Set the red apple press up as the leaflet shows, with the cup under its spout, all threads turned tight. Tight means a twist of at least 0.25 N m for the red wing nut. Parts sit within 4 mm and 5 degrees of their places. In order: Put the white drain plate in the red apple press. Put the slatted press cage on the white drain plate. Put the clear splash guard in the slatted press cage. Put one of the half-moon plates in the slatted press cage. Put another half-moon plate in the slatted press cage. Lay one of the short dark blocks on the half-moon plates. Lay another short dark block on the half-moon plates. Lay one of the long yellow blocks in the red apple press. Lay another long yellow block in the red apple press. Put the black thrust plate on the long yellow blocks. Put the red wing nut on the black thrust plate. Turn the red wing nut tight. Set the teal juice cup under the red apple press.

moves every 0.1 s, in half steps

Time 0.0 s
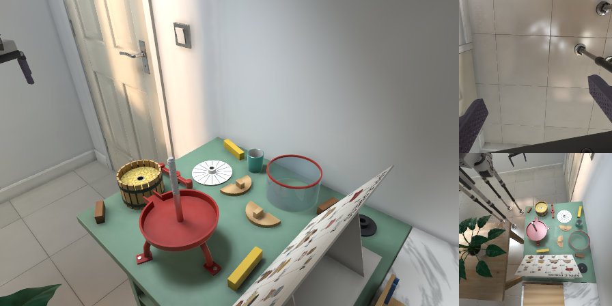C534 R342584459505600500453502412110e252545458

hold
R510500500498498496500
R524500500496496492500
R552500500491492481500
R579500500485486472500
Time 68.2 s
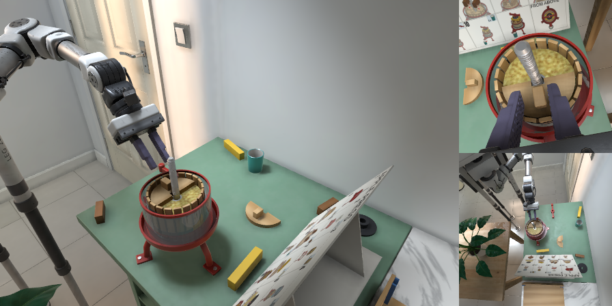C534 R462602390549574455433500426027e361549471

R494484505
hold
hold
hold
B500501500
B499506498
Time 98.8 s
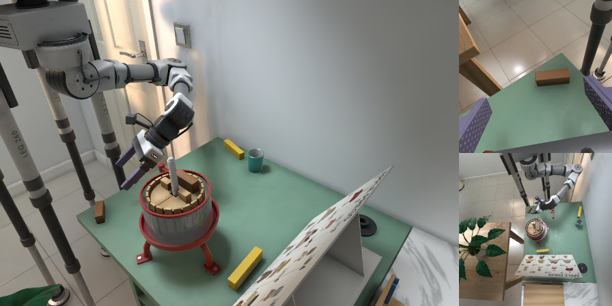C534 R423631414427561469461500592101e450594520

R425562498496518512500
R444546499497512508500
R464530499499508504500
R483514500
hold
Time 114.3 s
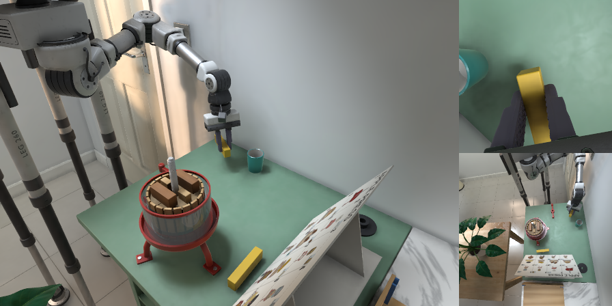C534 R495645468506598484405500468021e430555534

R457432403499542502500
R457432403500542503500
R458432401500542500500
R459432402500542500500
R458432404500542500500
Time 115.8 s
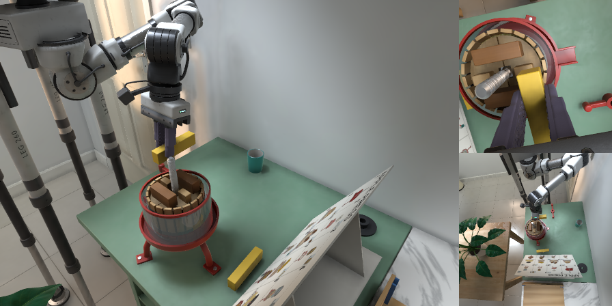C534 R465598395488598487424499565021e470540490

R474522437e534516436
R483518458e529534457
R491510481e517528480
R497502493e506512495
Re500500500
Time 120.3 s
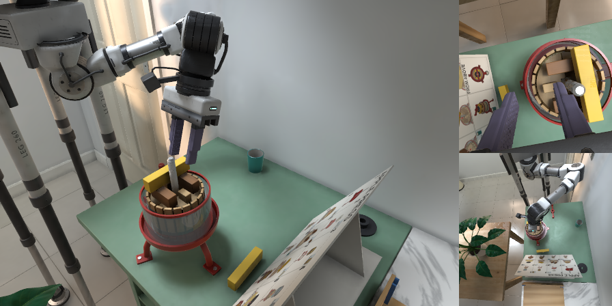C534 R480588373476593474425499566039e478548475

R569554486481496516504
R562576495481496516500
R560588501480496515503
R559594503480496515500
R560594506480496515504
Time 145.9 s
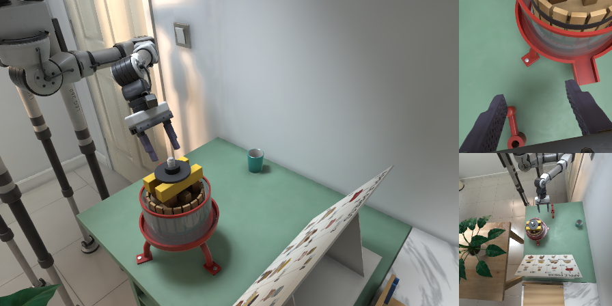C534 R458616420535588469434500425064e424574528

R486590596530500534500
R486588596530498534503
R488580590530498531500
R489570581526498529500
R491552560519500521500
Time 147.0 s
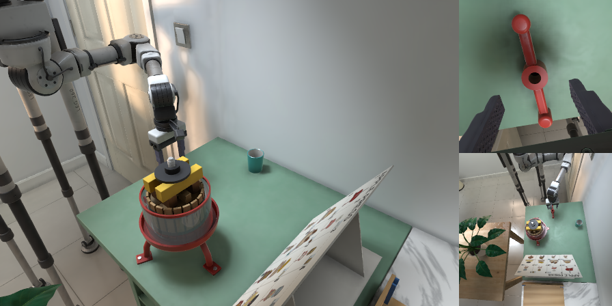C534 R453645451499600500434499425072e418574533

R500504500502500501486
R500510500
R501522498
R501536498
R501546498
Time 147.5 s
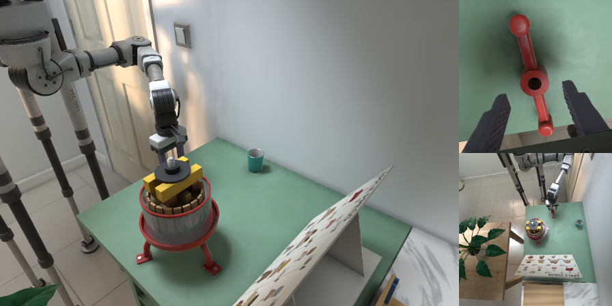C534 R453650451499600500434499425058e419575532

R503550500
R503546500
R500538500
R500528500
R500518500
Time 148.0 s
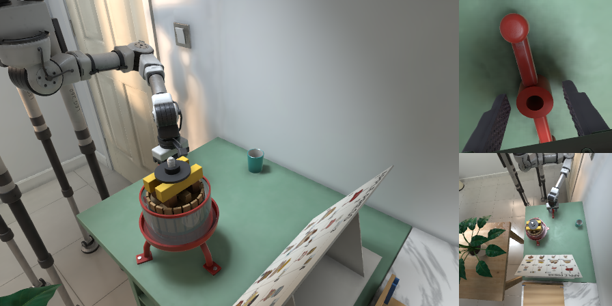C534 R453660450499600500434499425058e419581531

R500510500
R500504500
hold
R500500500500500500467
hold
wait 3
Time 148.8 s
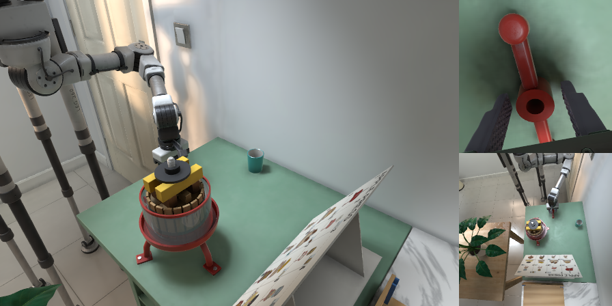C534 R453661450499600500434500425047e419581531

hold
hold
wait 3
R500494500
R500486500500498500500
R500470493500494500500
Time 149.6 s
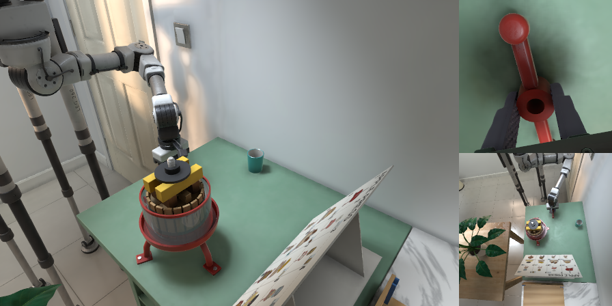C534 R453660450499600500434499424033e419581531

R502452484500486500500
R504430471500472500500
R506414457500458500500
R507404446500448500500e540472467
R509400440500442500500e546470459
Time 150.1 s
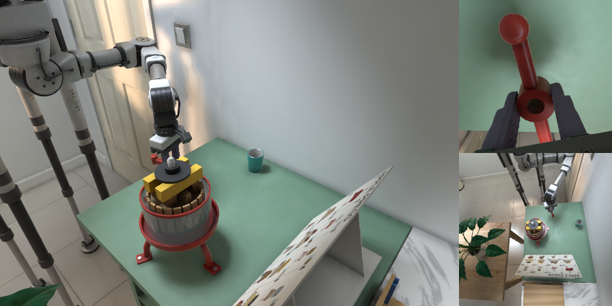C534 R454645444499600500453500412033e425575526

R508398437500440500500
R509398435501438498500
R506398436500438497500
R508398434498438499500
R509400433500438500500
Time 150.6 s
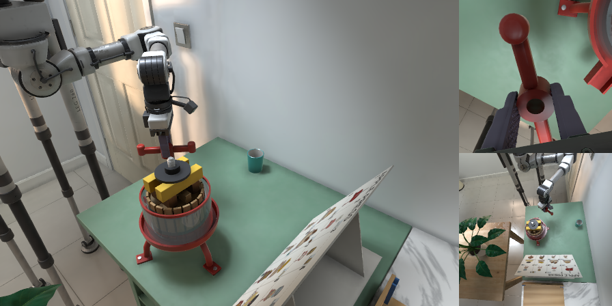C534 R457617427499600500511500401033e437562514

R510406428500438500500
R511418419500438500500
R512426410498438499500e533448416
R511434402498438499500
R510440399501440498500
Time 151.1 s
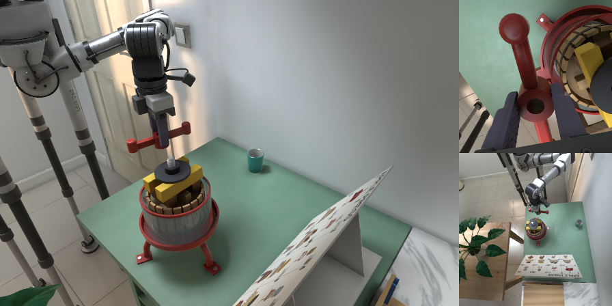C534 R460597406499600500561501421033e445547493

R511448405501442498500
R512452415498448499500
R508464437498462499500
R505476459500476500500
R502488480500488500500
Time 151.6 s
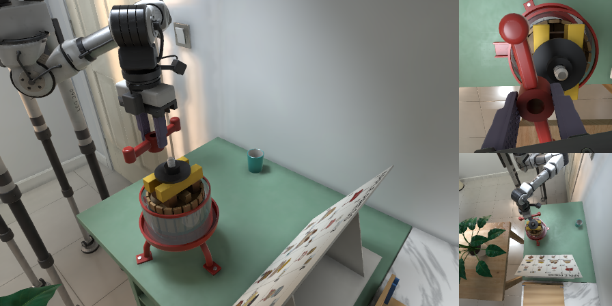C534 R463587387499600501587501450033e448538474

hold
hold
hold
hold
R507498500
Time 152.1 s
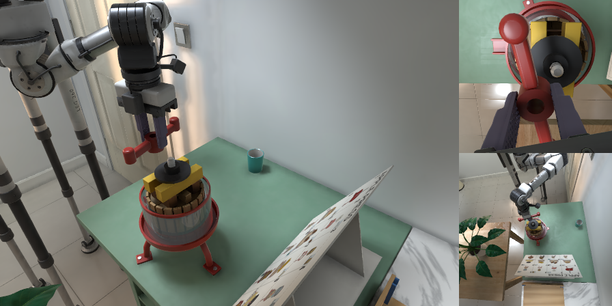C534 R463586386499600501588501452033e448537473

R517498497
R526502494
R530504492498502499500
R527508493
R522510493
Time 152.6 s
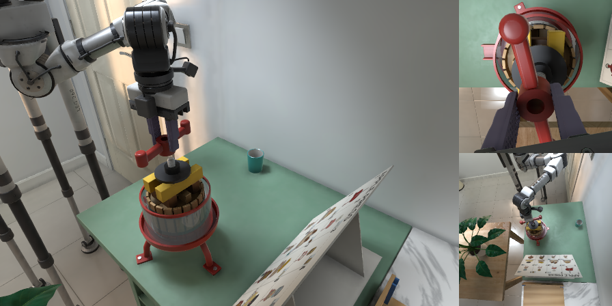C534 R469588384499600500587501451033e449539471

R512514497
R504516501
R499514502
R500510500
R500506500
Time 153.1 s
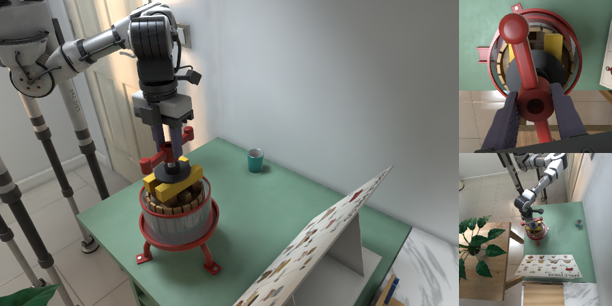C534 R471592384499600500587501451033e449541471

R500504500
hold
hold
R500500500500522500500e504514501
R500500500500546500500
R500500500500574500500
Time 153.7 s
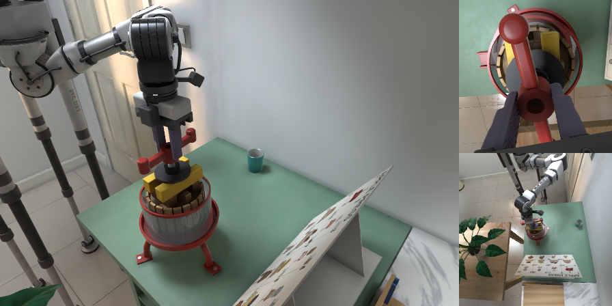C534 R470592384499600500579501439033e450543470

R500500500500594500500
R500500500500606500500
R500500500501608498500
R502500501501608498500
R502500501500608500500
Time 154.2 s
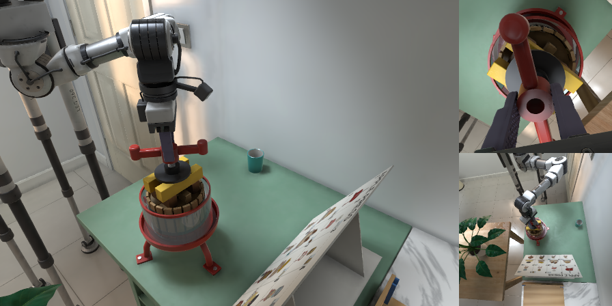C534 R470592384499600501502501400033e452548470

R500500503500610500500
R500500500500610500500e499500502
R500500500500608500500
R500500503500608500500
R500500503500608500500
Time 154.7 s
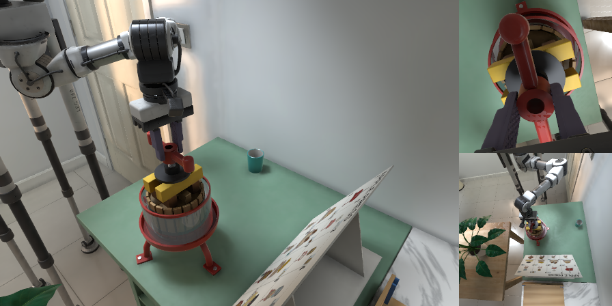C534 R470592384499600500425500434033e452550470

R500500503500608500500e498490503
R502500501501608498500e496484502
R500500503501608498500
R500500503501608498500
R500500503501608498500e498492503
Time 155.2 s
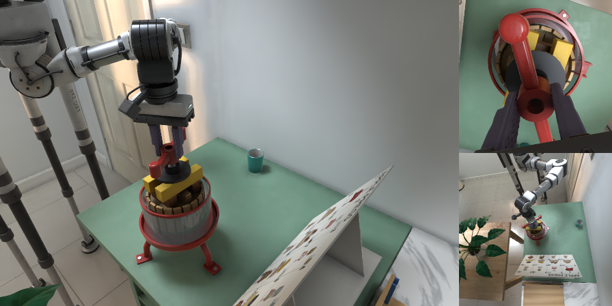C534 R470593384499600500405499532033e452551470

R502500501501608498500e496486502
R502500501501608498500
R502500501501610498500
R502500501500606500500e499500504
R502500501500588500500e495484507
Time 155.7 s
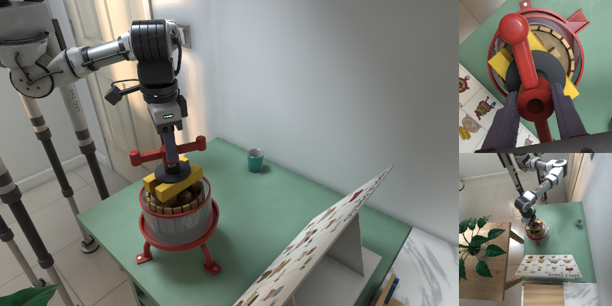C534 R470593384499600500471499596033e452551470

R502500501498564499500
R502500501498534499500
hold
hold
R500498500500500500500
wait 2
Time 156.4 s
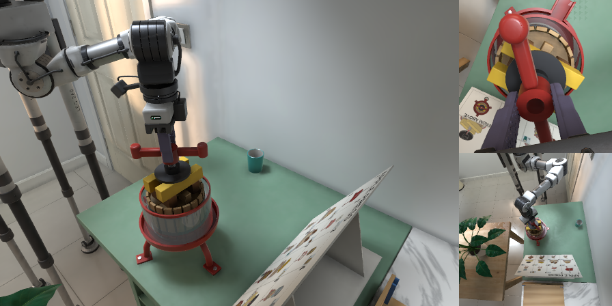C534 R470593384499600500501500600033e452549470

hold
hold
hold
hold
hold
R500498500500500500510
R500500500
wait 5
R500496500
R502490501
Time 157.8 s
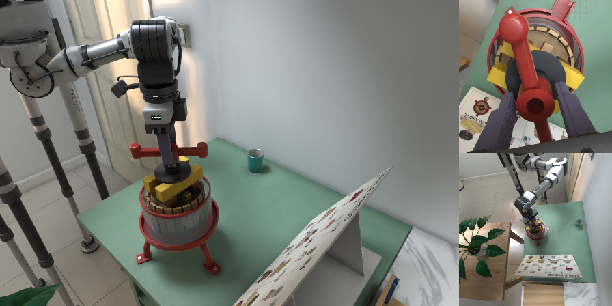C534 R470593384499600500500500600043e452549470

R502476501
R500462503500500500493
R501458513
R501464526500500500472
R505480541
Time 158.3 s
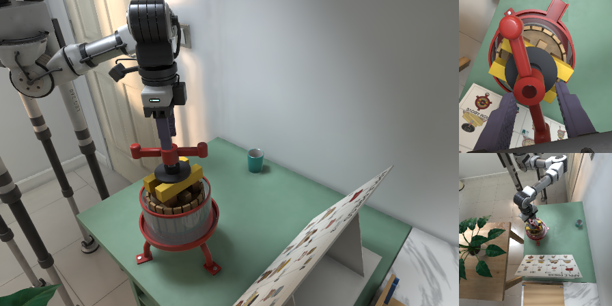C534 R471585386499600500501500600040e451545471

R507496552500500500460
R513516551
R517530539
R522536518
R524538497
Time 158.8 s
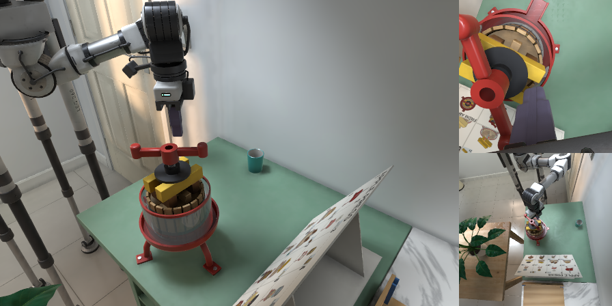C534 R474588397499600500501500600000e450548480

R524530480
R521518473
R521508471
R518502468
R515500462
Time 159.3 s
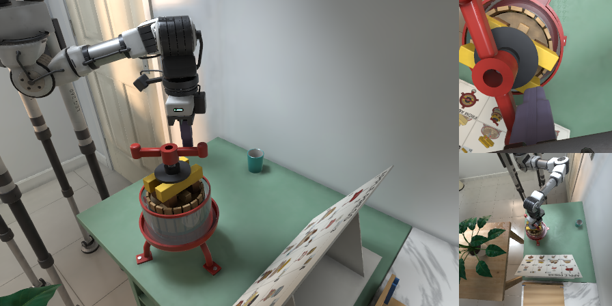C534 R480593390499600500501500600000e452550474

R514500453
R501500444
R485502435
R460502439
R438502453
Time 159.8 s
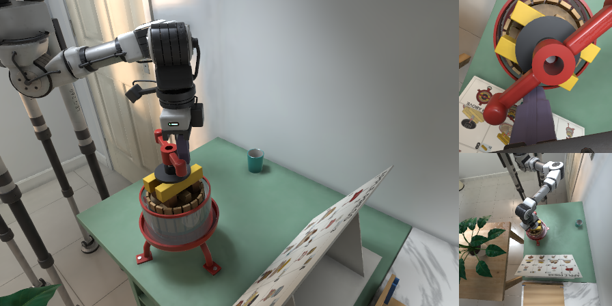C534 R478593377499600501501499600000e453550461

R422500481
R417500512
R433500546
R454500571
R490502583
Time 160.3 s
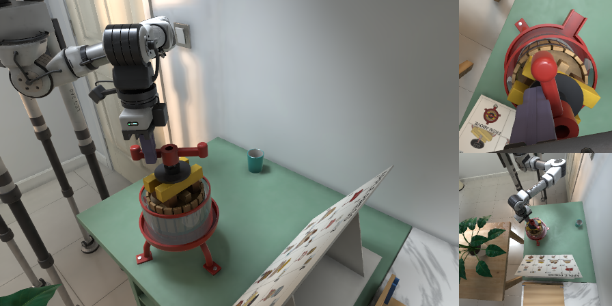C534 R461593381500600500501500600000e452549469

R520502583
R552500564
R574500538
R583502505
R580502471
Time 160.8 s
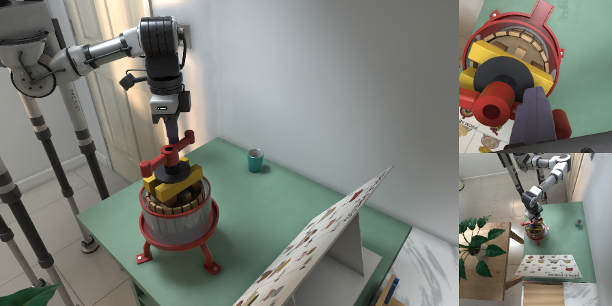C534 R473593394499600500501500600000e451551479

R559502441
R531502422
R495502418
R463502424
R437500447
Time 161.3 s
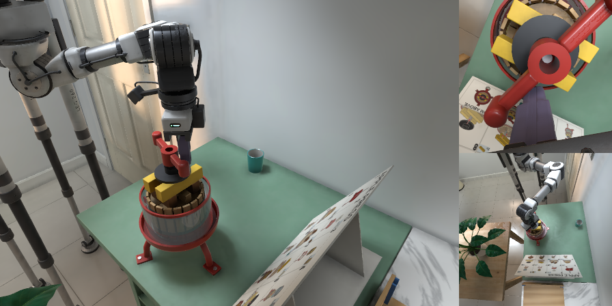C534 R479594379499600501501499600000e453551461

R419500476
R419500511
R428502542
R456502569
R485502583
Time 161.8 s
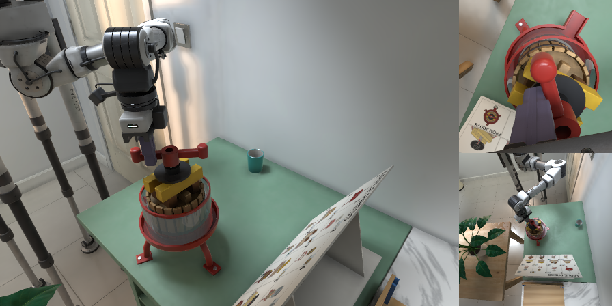C534 R461594379500600500501500600000e452550469

R521500581
R552500569
R573502540
R583502508
R579502473
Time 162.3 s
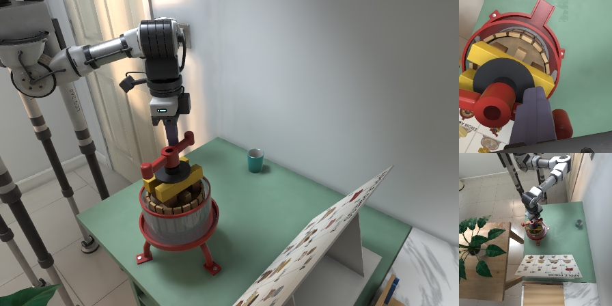C534 R473594394499600500501500600000e451552479

R562502444
R530502423
R499500416
R465500426
R437500443
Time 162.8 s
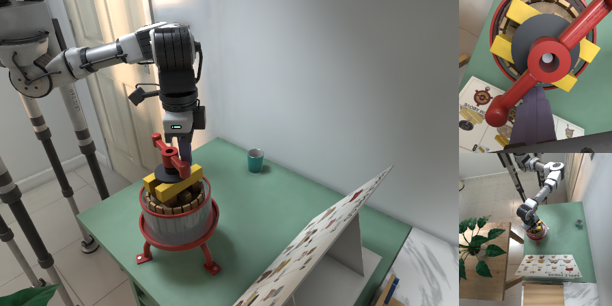C534 R478595377499600501501499600000e453551461

R421502476
R417502510
R430502543
R451500568
R485500580
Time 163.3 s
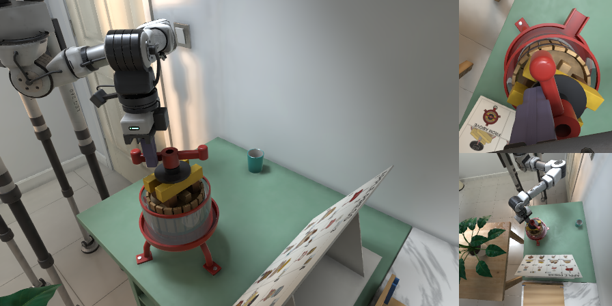C534 R462595379500600500501500600000e452550469

R517502583
R550502568
R573502542
R581500506
R581502477
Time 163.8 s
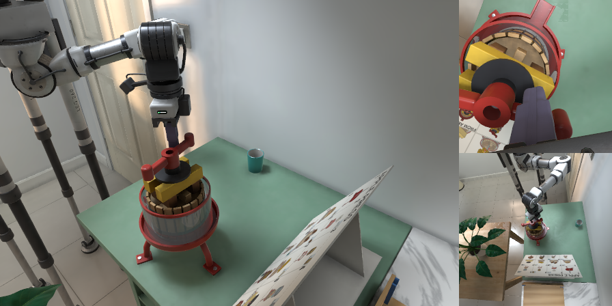C534 R473595394499600500501500600000e451552479

R562502448
R538502429
R510500424
R488502430
R472500446
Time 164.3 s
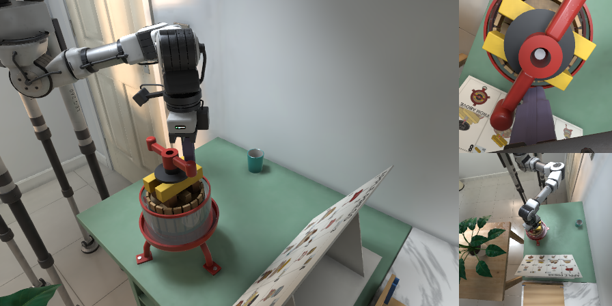C534 R481596379499600501501499600000e453552462

R463500462
R463500476
R469500485
R476500493
R485500497
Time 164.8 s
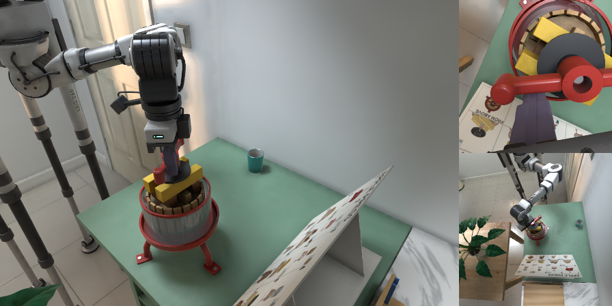C534 R473596373499600501501499600000e453552458

R491500499
hold
hold
hold
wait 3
R499500502
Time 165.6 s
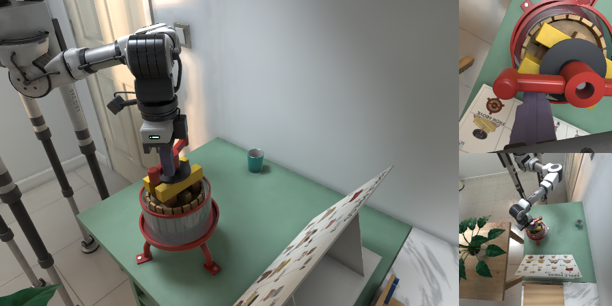C534 R472596372499600500501500600000e453552458

hold
hold
hold
R497500500
R493500503
R490500503
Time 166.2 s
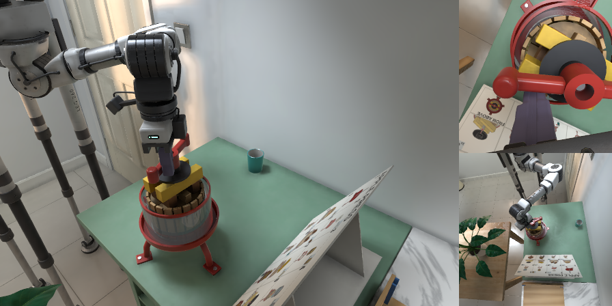C534 R471596372499600500501500600000e453552459

R492500504
R493500503
R493500503
R492500504
R490500503
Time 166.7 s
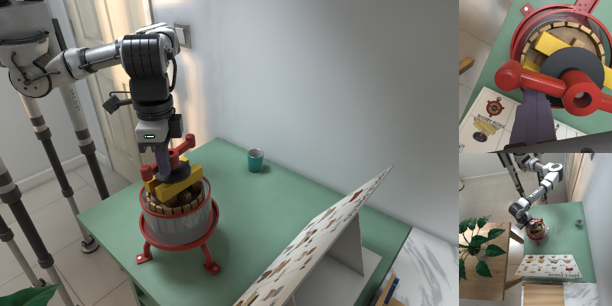C534 R469596373499600500501500600000e453551460

R490500503
R490500503
R492500501
R492500501
R492500501
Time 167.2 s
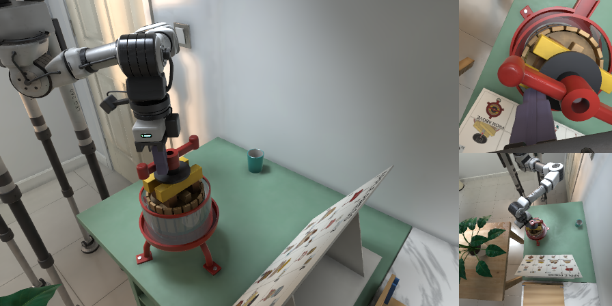C534 R468596374500600500501500600000e453551461

R492500501
R492500501
R489500502
hold
hold
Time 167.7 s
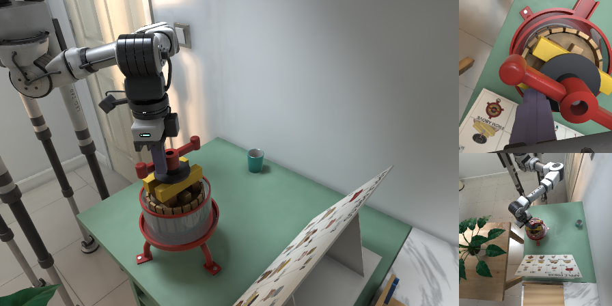C534 R467596374500600500500500600000e453551461

R490500500
R487500501
hold
hold
R498498499500500500500
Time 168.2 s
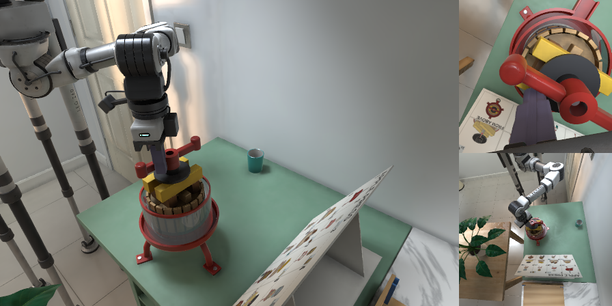C534 R467596374500600500500500600000e453551462

R497500498
R496500495
R497498493500500503500
R501492491
R509478491
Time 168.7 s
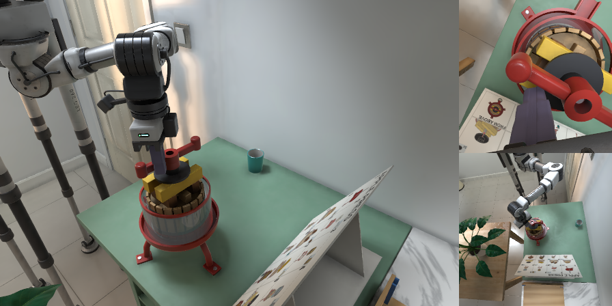C534 R467595373500600500500500600000e453551460

R513464492
R510452493
R506446495
R504454498
R503468500
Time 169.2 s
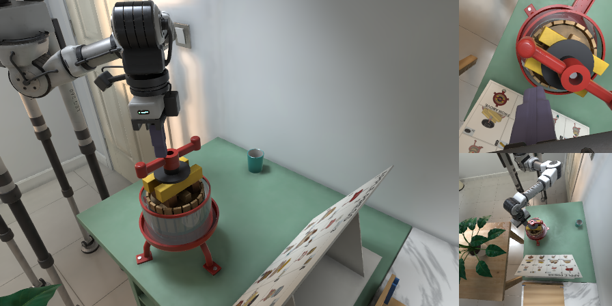C534 R470584372500600500500500600000e452546457

hold
R500496500
R500500500
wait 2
R510506507500492503510
R523512516500482507509
R541522532499468512500
